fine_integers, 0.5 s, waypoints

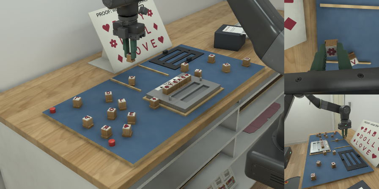R 713 -48 93, 0 0 -100, -100 -8 0, 19. Camera -111 864 604, 57 -67 -48, -77 -63 -4
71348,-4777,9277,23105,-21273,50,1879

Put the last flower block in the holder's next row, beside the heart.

52606,-7457,10061,22035,-22348,-7,0
